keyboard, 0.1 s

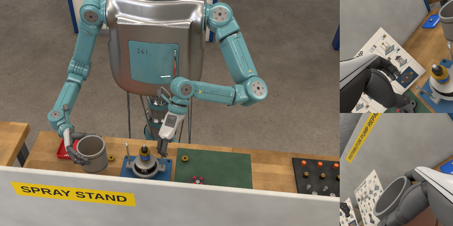R -279 1019 822, 97 3 -26, -26 0 -97, 96, tips 14 -8 123, 20 105 123, 4 103 125. L -5 983 806, 0 100 0, 36 0 93, 47, tips 15 -17 124, 24 -79 125, 6 -80 125. Base. Camera 1190, 0 71 70, 100 -1 0

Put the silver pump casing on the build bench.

R> f17 x14 L> a20 f1 w7 z4
